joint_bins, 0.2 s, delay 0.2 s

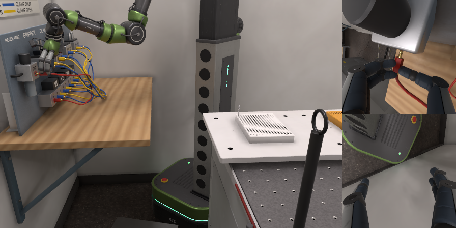R joints 1 -30 44 -23 -29 -10, 5 -216 624, 37 16 -92, 78 48 40, 126, tips 0 -75 146, 12 74 147, -12 74 147. L joints 76 19 93 15 -105 62, 199 776 1071, -22 51 -84, 69 -53 -50, 2, tips 0 8 127, 12 -14 132, -12 -10 129. Torso joints 799. Base. Camera -884 1323 1346, 59 -72 -37, -77 -63 -1

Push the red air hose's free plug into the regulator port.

129 128 128 127 128 127 255 128 128 128 128 128 128 128 128 128 127 131 123 128 130 129 0 128 128 128 128 128 128 128 128 128 128 128 128 128
